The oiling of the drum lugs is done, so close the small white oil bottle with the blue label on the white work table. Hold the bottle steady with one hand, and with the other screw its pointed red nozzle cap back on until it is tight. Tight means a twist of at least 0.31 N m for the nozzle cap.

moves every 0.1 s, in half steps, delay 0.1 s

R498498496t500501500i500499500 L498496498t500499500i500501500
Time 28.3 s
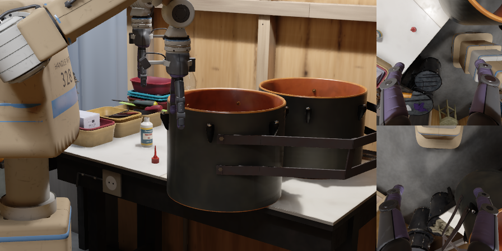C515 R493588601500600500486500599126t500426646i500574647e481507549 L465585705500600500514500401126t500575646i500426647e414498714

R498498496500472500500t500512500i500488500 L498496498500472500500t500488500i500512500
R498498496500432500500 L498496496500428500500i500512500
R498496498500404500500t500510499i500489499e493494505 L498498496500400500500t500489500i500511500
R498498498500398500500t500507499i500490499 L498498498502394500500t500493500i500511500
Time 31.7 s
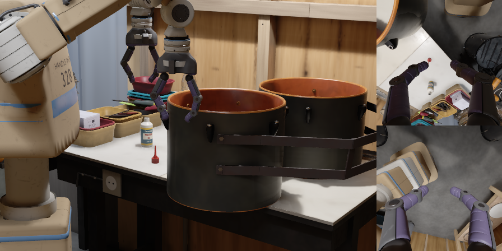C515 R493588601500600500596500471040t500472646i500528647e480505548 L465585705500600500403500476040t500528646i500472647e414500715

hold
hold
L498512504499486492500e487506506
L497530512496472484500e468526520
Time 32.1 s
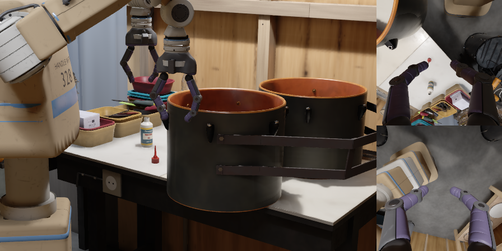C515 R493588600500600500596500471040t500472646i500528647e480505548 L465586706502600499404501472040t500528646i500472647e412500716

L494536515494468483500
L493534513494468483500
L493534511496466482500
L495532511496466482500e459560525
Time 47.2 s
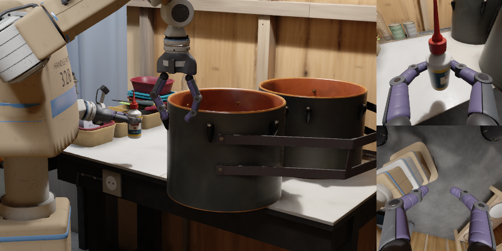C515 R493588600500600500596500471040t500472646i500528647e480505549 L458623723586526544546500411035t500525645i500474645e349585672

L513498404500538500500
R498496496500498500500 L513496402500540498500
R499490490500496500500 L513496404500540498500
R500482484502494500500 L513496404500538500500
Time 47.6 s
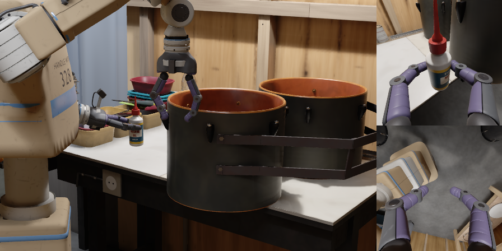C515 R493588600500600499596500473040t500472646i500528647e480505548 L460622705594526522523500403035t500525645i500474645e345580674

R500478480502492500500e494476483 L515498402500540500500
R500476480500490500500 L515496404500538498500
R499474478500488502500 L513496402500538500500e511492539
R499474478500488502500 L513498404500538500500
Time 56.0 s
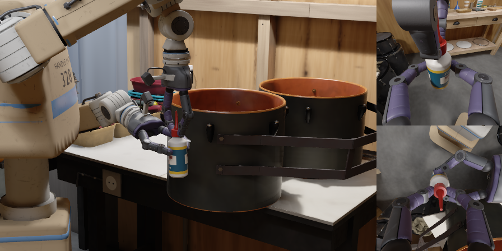C515 R494594591502600498463502593017t500484645i500518646e484507541 L493606591566526429427500432035t500525645i500474645e404613669

R498498498502610498500e502504500
R498498498502608498500e500502500
R498498498502606498500
R498496498502608498500e502502500
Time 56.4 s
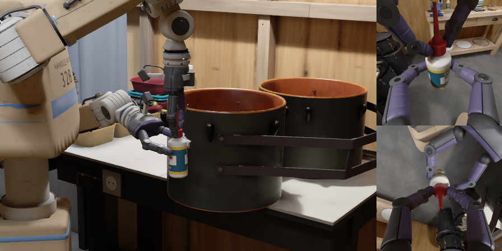C515 R494595591502600498551501586017t500484645i500518646e484508541 L493606591566526429427500432035t500525645i500474645e404613669

R500496498504602498500t500523489i500463480
R498496498502562498500t500508497i500486495
R498498498500524500500t500499500i500501500
R498498498500504500500t500497500i500503500
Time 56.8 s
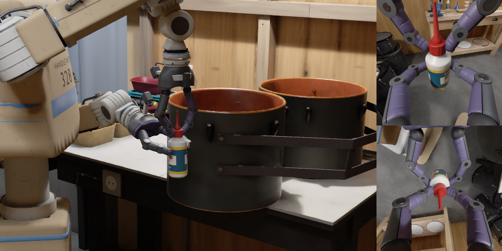C515 R494595591502600498579500561020t500482646i500519646e485509541 L493606591566526429427500432035t500525645i500474645e404612669

Rt500496500i500505500
Rt500493500i500507500
Rt500493500
Ri500503500
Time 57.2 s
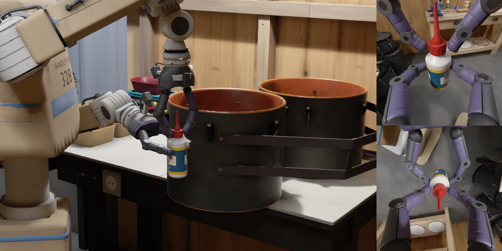C515 R494595591502600498579500561034t500475646i500525646e485509541 L493606591566526429427500432035t500525645i500474645e404612669

Rt500498500
hold
hold
R498496496500454500500e492486501
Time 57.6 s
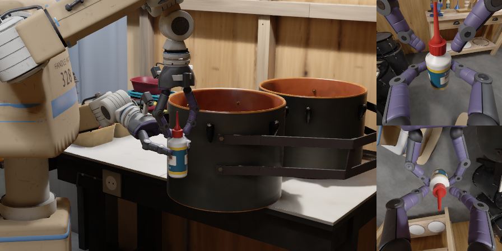C515 R494595591502600498579500561036t500473646i500526646e485509541 L493606591566526429427500432035t500525645i500474645e404612669

R498496496498408502500
R498498498498394502500
R498498500498392502500e486480504
R498498498498390502500
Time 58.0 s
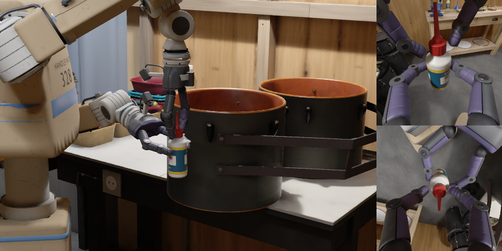C515 R494595591502600498508502600036t500473646i500526646e482504542 L493606591566526429427500432035t500525645i500474645e404612669

R498496498498390502500
R500498496498390502500
R500498496498392502500e481480506
R498498498498392502500
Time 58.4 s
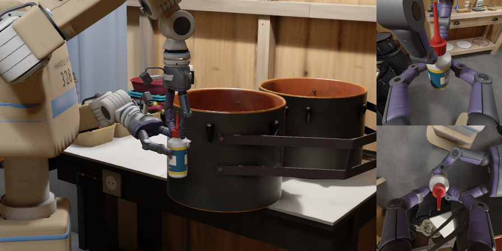C515 R494595591502600498440503580036t500473646i500526646e479500543 L493606591566526429427500432035t500525645i500474645e404613669

R496496498498392502500
R498496498500390502500
R498496498500390502500
R498498496498392500500
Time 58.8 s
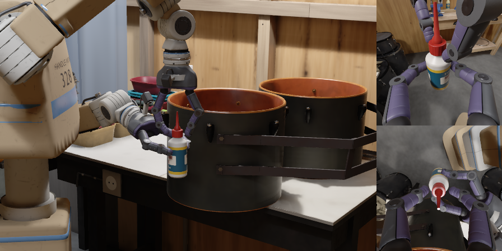C515 R494594591502600498400502501036t500473646i500526646e475497544 L493606591566526429427500432035t500525645i500474645e404613669

R498498498498398500500e495496505
R498498498500438500500
R500498498500476500500
hold
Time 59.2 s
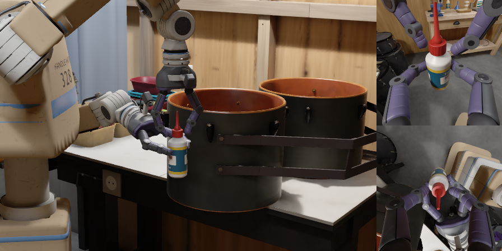C515 R494595591502600498407501463036t500473646i500526646e474496544 L493606591566526429427500432035t500525645i500474645e404613669

hold
R498496498500456500500e504504500
R498496498498410502500
R498498498498392502500e502502502
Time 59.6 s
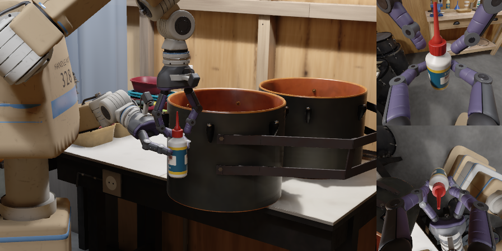C515 R494594591502600498424500435036t500473646i500526646e474496545 L493606591566526429427500432035t500525645i500474645e404613669

R498498498498392502500e508506497
R500498496498390502500
R498498496498390502500e500500500
R498496498498392500500e504504500
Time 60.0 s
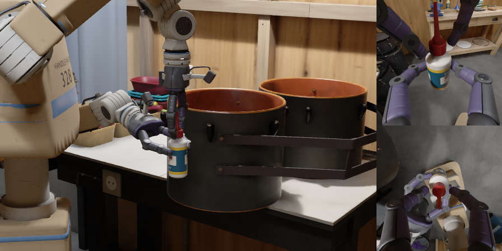C515 R494594591501600498495498400036t500473646i500526646e475496545 L493606591566526429427500432035t500525645i500474645e404613669

R498498498498392500500
R498498498498390502500e502502500
R498498498498390502500e506506497
R500498498498390502500
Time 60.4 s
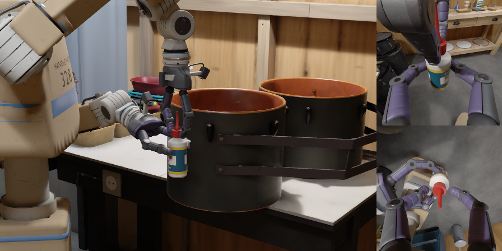C515 R494594591502600498569497428036t500473646i500526646e475496544 L493606591566526429427500432035t500525645i500474645e404613669

R498498498498392502500e500500500
R498496498498392502500
R498498498498396502500
R498498496500436500500
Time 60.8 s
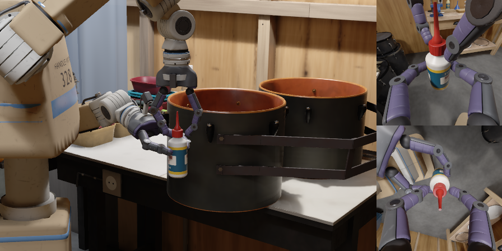C515 R494594591502600498600498499036t500473646i500526646e473495545 L493606591566526429427500432035t500525645i500474645e404613669

hold
R500496498500498500500
hold
R498498498
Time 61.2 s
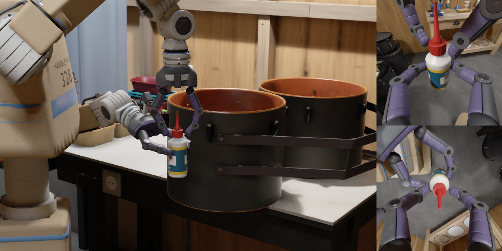C515 R494594591502600498600498509036t500473646i500526646e473494545 L493606591566526429427500432035t500525645i500474645e404613669

Ri500499500
R498498496502500502500t500506499i500490498
R498500496t500504500i500496500
Rt500504500i500496500
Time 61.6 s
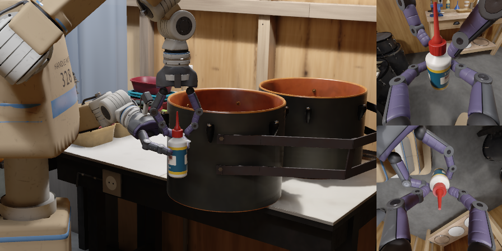C515 R494595591501600499600499509027t500477645i500521646e473494545 L493606591566526429427500432035t500525645i500474645e404613669

Rt500503501i500497501
Rt500504501
Rt500504500i500496500
Rt500505500i500501500
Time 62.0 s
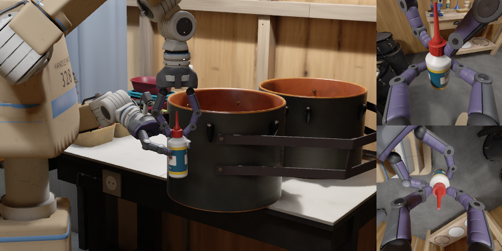C515 R494595591501600499600499509022t500481646i500519647e473494545 L493606591566526429427500432035t500525645i500474645e404613669

Rt500507497i500489496
Rt500519491i500471486
Rt500529484i500456473
Rt500531482i500455470
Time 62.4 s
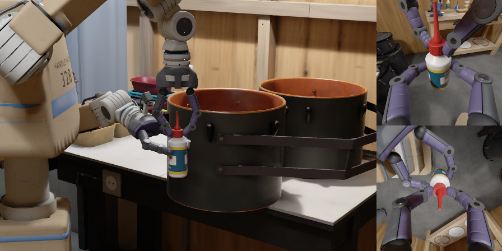C515 R494595591501600499600499509018t500483645i500518646e473494545 L493606591566526429427500432035t500525645i500474645e404613669

R498496498500506500500
R498496498502544500500
R498498498502584500500t500530483
R498498496502602500500
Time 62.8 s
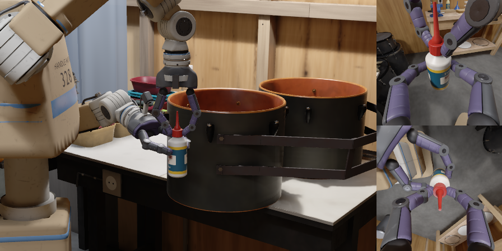C515 R494595591501600499597499477017t500484645i500518646e475496544 L493606591566526429427500432035t500525645i500474645e404613669

R498496498500604500500
R498496498500602498500
R498498498502604498500
R498498498502608498500
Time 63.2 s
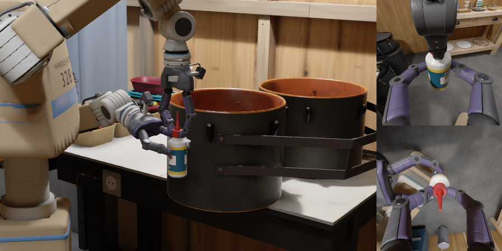C515 R494595591501600499553499415017t500484645i500518646e479500542 L493606591566526429427500432035t500525645i500474645e404613669

R498496498502604500500
R498496496502604500500
R498498498500604500500
R498498498500604500500
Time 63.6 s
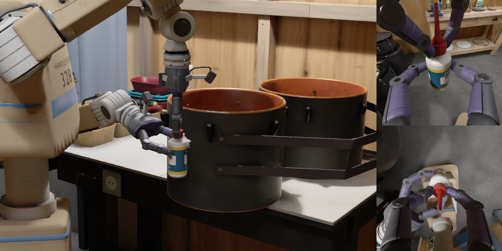C515 R494595591501600499478500402017t500484645i500518646e483504541 L493606591566526429427500432035t500525645i500474645e404613669

R496496498500606498500
R498496496502606498500
R498498496502606500500e508512499
R498498496500606500500e500502502
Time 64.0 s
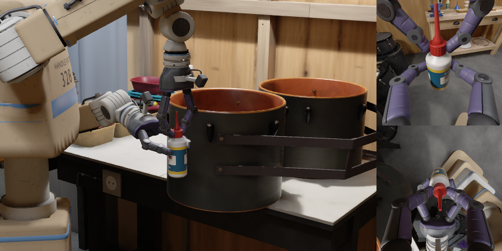C515 R494595591501600500415501447017t500484645i500518646e485508540 L493606591566526429427500432035t500525645i500474645e404613669

R496496498500604500500e498500504
R496496498502604500500e498500502
R498498498502602500500
R498496496500584500500e498498502
